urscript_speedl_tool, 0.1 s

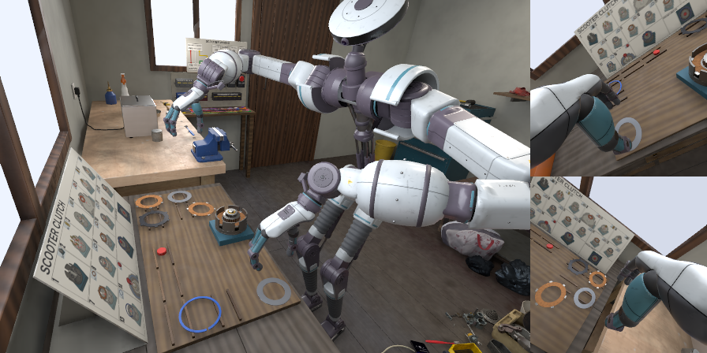R -289 360 1119, 0 100 -1, -85 0 -53, 86, tips 22 5 153, 30 111 155, 6 112 154. L 65 530 604, 0 100 -1, 90 1 44, 82, tips 21 -6 153, 30 -109 154, 6 -110 154. Base. Camera 647, 3 44 90, 100 -8 0

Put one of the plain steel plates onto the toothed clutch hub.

speedl(in_tool([0.000, 0.000, 0.000, 0.00, 0.00, 0.00]), a=5) # right
rq_move(70) # right
set_thumb([0.000, 0.000, 0.000]) # right
set_index([0.000, 0.000, 0.000]) # right
set_middle([0.000, 0.000, 0.000]) # right
speedl(in_tool([-0.056, 0.003, 0.004, 0.00, 0.00, 0.00]), a=5) # left
rq_move(79) # left
set_thumb([0.000, 0.000, 0.000]) # left
set_index([0.000, 0.000, 0.000]) # left
set_middle([0.000, 0.000, 0.000]) # left
set_base([0.000, 0.000, 0.00])
